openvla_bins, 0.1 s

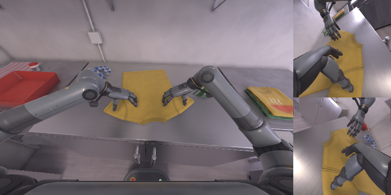R 161 33 563, -2 67 75, -100 -4 2, 96, tips 17 -13 122, 29 106 123, 6 107 125, -18 107 121. L -117 49 534, 1 66 75, -95 24 -20, 96, tips 17 13 122, 29 -106 123, 6 -107 125, -18 -107 121. Base. Head 0 49. Camera 487, 0 -66 -75

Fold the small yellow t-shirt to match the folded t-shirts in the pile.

128 129 129 128 128 128 255 128 128 128 128 128 128 128 128 128 128 128 128 129 130 130 128 128 128 255 128 128 128 128 128 128 128 128 128 128 128 128 128 128 128 128 128
